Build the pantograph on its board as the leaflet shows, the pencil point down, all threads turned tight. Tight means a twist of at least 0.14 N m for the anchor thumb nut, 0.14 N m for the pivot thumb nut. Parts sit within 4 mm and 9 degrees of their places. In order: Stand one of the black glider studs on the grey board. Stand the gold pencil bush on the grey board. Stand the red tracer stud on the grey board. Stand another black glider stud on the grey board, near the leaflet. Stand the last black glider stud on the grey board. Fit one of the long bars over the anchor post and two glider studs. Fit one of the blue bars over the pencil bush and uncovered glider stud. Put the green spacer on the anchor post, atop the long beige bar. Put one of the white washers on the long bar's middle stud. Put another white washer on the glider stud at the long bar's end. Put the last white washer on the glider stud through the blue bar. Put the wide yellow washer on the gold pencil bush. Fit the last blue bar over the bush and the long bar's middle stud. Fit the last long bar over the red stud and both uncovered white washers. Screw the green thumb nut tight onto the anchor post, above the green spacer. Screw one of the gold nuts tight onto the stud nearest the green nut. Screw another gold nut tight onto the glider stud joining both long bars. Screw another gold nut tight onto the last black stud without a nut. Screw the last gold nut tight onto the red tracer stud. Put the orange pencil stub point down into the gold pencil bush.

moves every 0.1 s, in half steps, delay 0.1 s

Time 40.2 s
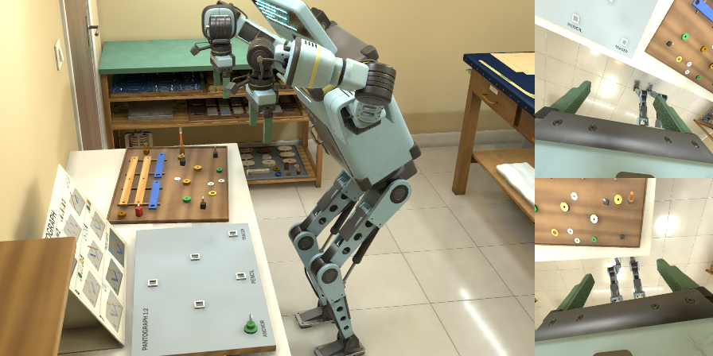C529 R463712780500600500469500595110e461669857 L494694658500600499470501595110e568660661

hold
R500492500e492510498 L502492501
R502478501e482522491 L502476501e505474505
R502460501499500502500e479520486 L502458501499500502500e508452510
R502450501e484508483 L501448502e507442512
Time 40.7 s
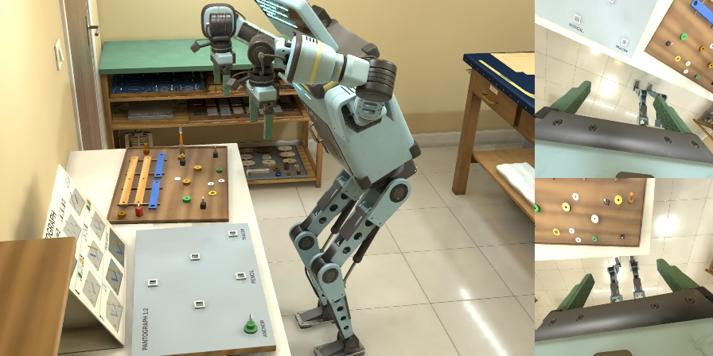C529 R463708780500600500469500595110e459672856 L494690658500600499470501595110e568658661

R500448500e490498483 L502446501e505442512
R500452500e496496484 L501454498e501444511
R498466499e498498485 L498468499e500450508
Re497510487 L496486499501500498500e497464503
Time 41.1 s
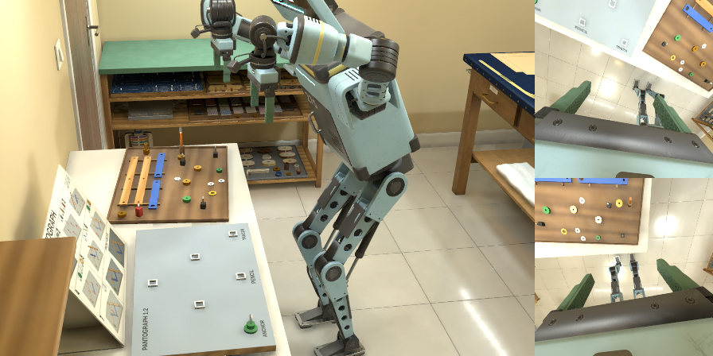C529 R463697780499600499469500595110e457672852 L494679658499600499470501595110e569645664

R498502499501500498500e495522488 L496502499
R498506499 L496506499
hold
hold
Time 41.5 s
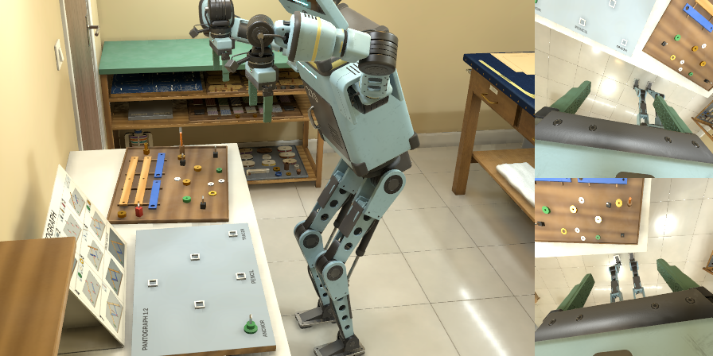C529 R462697780500600500469500595110e456675850 L493679658501600499470501595110e569641664

hold
R500522500502480501460e501494511
R496552499502460501460e502494517
R494582498500448500460e502498525
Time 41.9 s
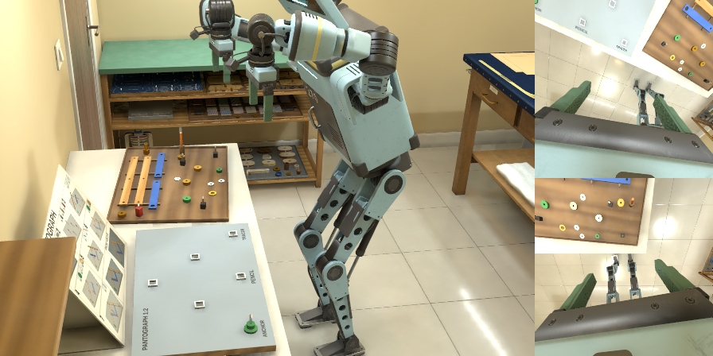C529 R462700780500600500459499591096e457674851 L494679658500600499470501595110e569641664

R492602498500438500460e497520526
R492620500500432500460e490556514
R490630497500428500468e489574510
R488632497501428498500e492576506
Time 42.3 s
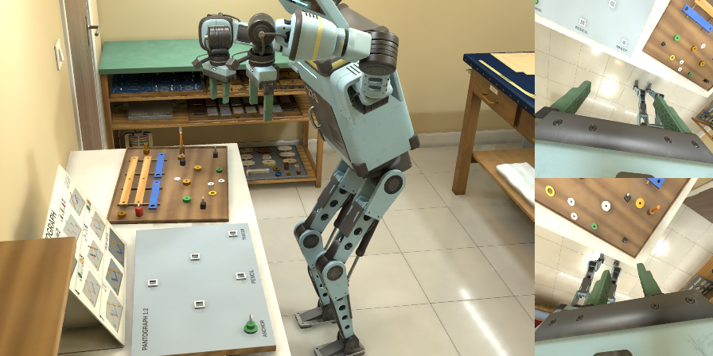C529 R461720780499600500427499568045e456679855 L494678658500600499470501595110e569641665

R486620496500428500500e497566503
R486606496500432500500e498558499
R486584496500440500500e500544500
R490560497500454500500
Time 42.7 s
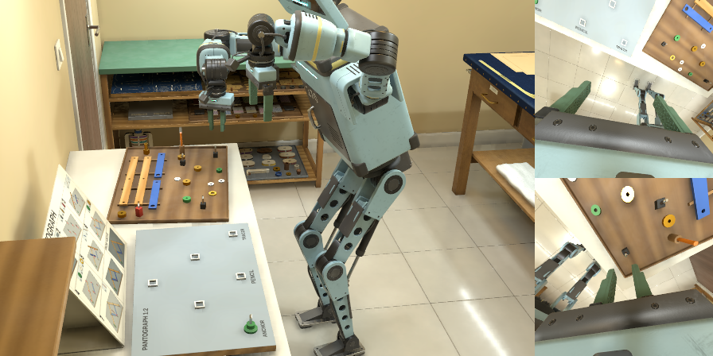C529 R458749779500600501401500516028e455694856 L494678658500600499470501595110e569641664

R494538498499468502500
R498520499499484502500
hold
hold
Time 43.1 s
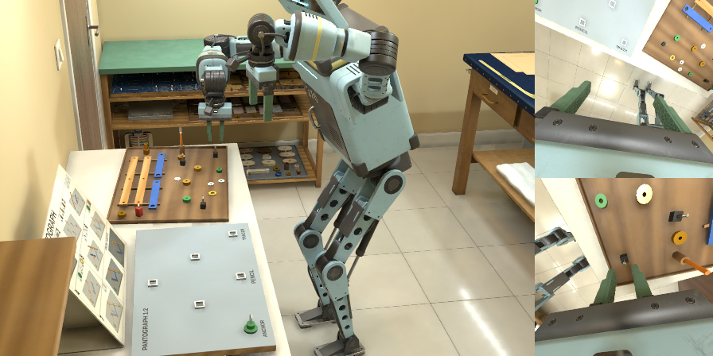C529 R457756778499600500400499496028e455699856 L494678658500600499470501595110e569641664

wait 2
R497520497499498498500
R497542495499496498500
R499552496
R499548498500498500500
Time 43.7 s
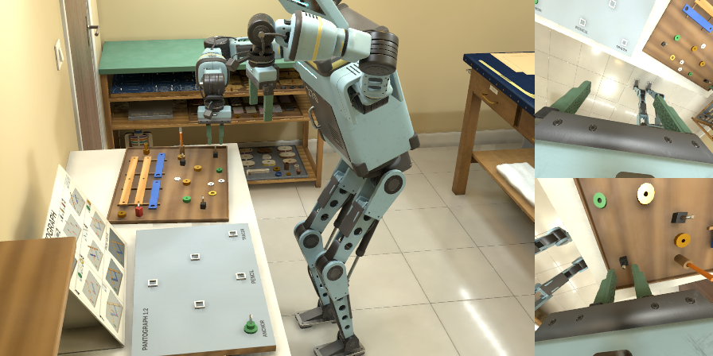C529 R456760778500600500400500495028e455702855 L494678658500600499470501595110e569641664

R500536500
R500524500
R500512500
hold
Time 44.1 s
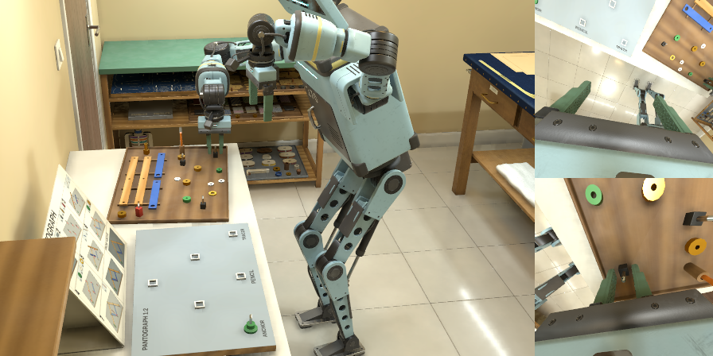C529 R456768777500600500400500494028e456706855 L494678658500600499470501595110e569641664

hold
R500498500500500500480
hold
hold
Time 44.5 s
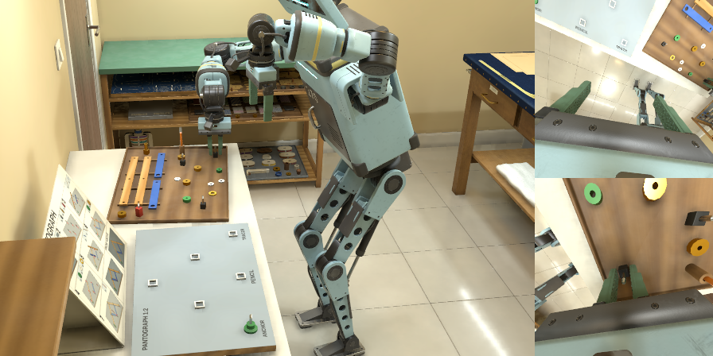C529 R456769777501600500400500494015e456707855 L494678658500600499470501595110e569641664

hold
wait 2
R500484500
R500468500
R500456500e496472501
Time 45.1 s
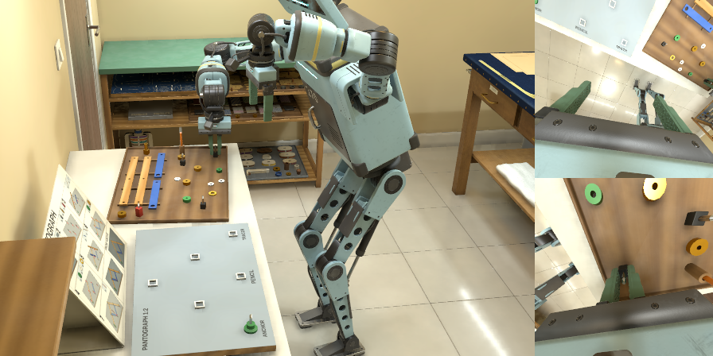C529 R456769778501600500400501494015e455706855 L494678658500600499470501595110e569641664

R500454500e496470501
R500460500
R500470500
R500484500
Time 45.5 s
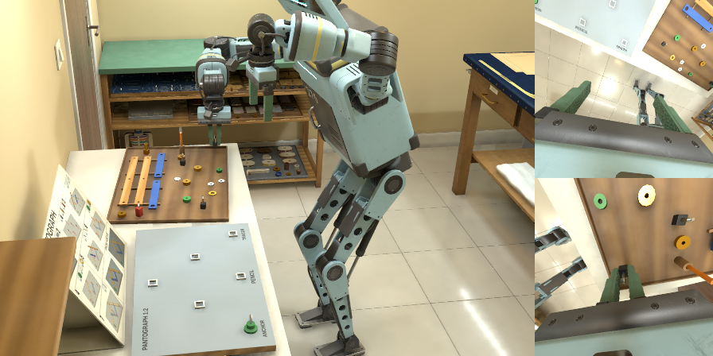C529 R456758778500600500400500494015e455701855 L494678658500600499470501595110e569641665

hold
hold
hold
B501502501
B502504502
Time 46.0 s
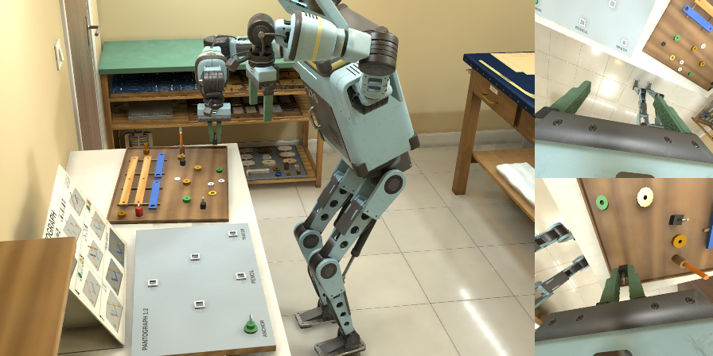C529 R456756778500600500400500494015e455700855 L494678658500600499470501595110e569641665

B503508503
B504511505
B506514506
B507517507
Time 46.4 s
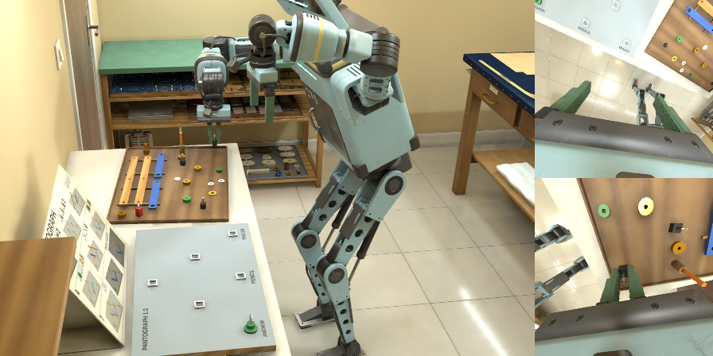C529 R456756774500600500400500493015e454700851 L494678656500600499469501595110e570641661

B508520509
B509523510
B510526511
B511528512
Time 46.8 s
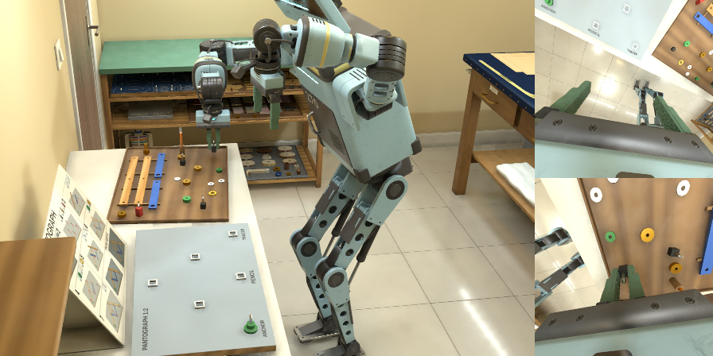C529 R456756761501600500400500490015e452700839 L498678644500600499466501594110e572641652

B512530513
B513532514
B514534515
B514535515
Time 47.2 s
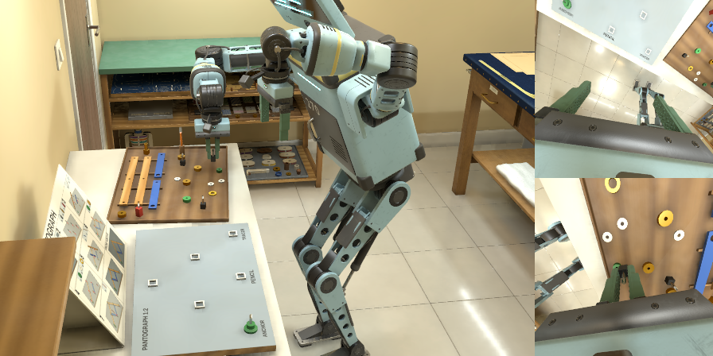C529 R456756745500600500401500487015e449700820 L502678629500600499463501593110e577641638

B515537516
B515538516
B515539517
B515539517
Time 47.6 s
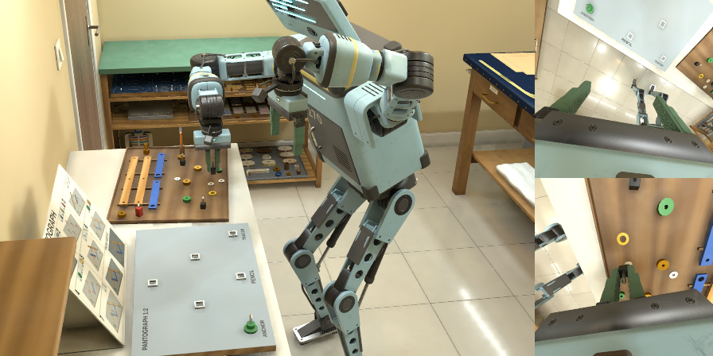C529 R458756720500600500402500482015e447700797 L510678607500600499458501591110e583641622

B516539517
B516539517
B516539517
B515539517
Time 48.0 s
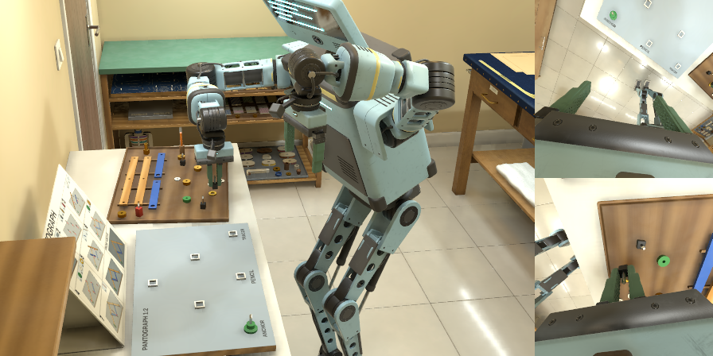C529 R460756699500600500403500477015e446700772 L517678588500600499454501589110e591641604

B515538516
B515537516
B514535515
B513534515
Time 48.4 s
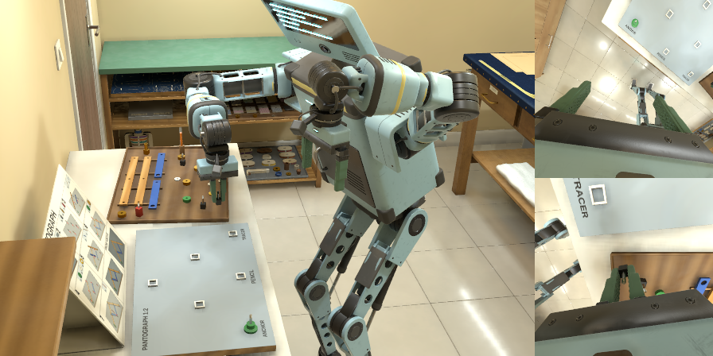C529 R464756675500600500404500472015e446700748 L527678567500600499450501587110e600641588

B513532514
B512530513
B511528512
B510525511
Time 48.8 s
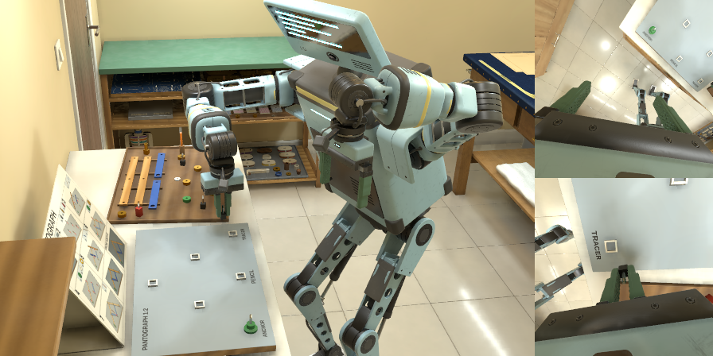C529 R469756653500600500405500467015e447700728 L537678548500600499446501584110e607641574

B509523510
B508520509
B507517507
B506514506
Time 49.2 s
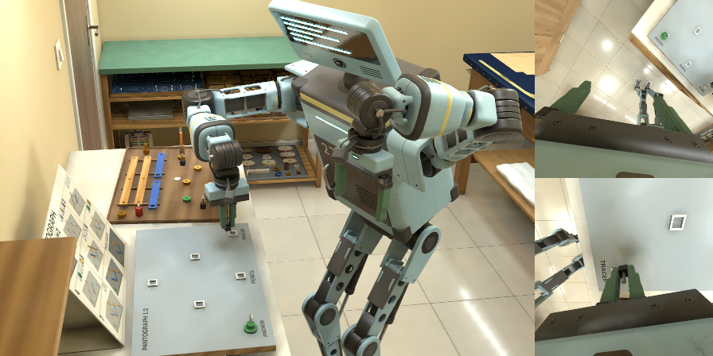C529 R473756639500600500406500465015e448700713 L544678536500600499443501582110e614641564

B505511505
B503508503
B502504502
hold
